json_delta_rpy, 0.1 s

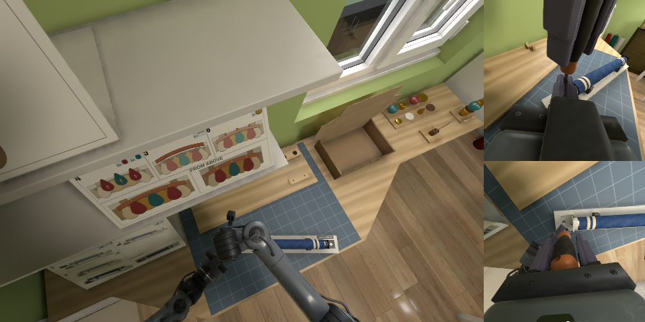R 212 39 165, 0 0 -100, 12 -99 0, 44. L 210 42 96, 72 -66 -20, -67 -74 0, 6. Base. Head 0 69. Camera 216 0 989, 36 0 -93, 0 -100 0

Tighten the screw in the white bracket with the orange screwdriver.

{"right": {"rotation": {"roll": 0.0, "pitch": 0.0, "yaw": 0.3}, "grip": 0.29}, "left": {"grip": 0.08}}
